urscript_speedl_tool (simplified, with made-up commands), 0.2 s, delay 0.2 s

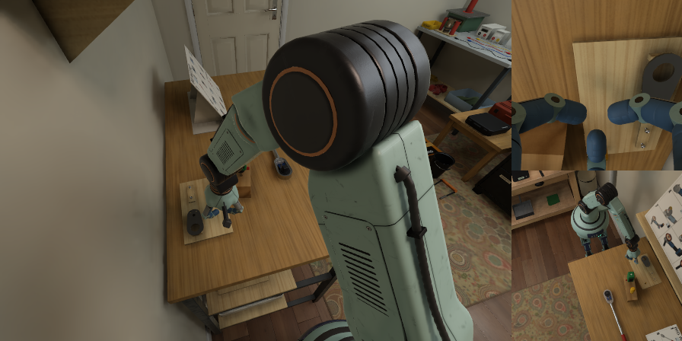R -107 611 386, -12 98 15, -95 -16 26, 22, tips 0 -19 133, 17 10 133, -16 9 133. Base. Head -16 48. Camera 702, 0 74 67, 100 0 0

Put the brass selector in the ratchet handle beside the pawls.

speedl(in_tool([-0.197, 0.135, 0.060, 0.22, 0.15, -0.04]), a=5)
rq_move(216)
set_thumb([0.000, 0.000, 0.000])
set_index([0.000, 0.000, 0.000])
set_middle([0.000, 0.000, 0.000])
set_base([0.000, 0.000, 0.00])
set_head([0.00, 0.00])
